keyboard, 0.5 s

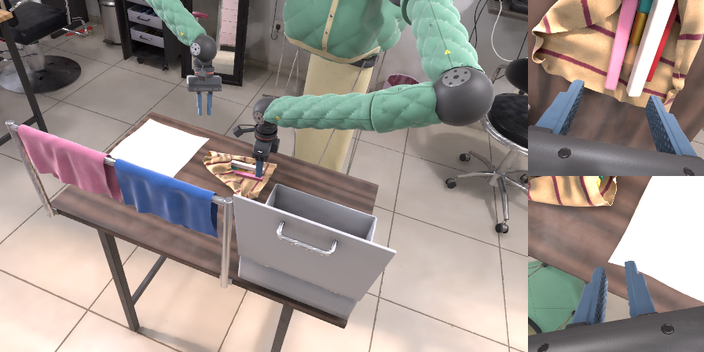R -132 780 1113, 5 92 -38, -96 -6 -26, 20. L 73 832 912, 0 100 0, 23 0 97, 66. Camera 1653, 7 69 72, 100 -10 0

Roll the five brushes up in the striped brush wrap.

L> d10 f17 s7 x47
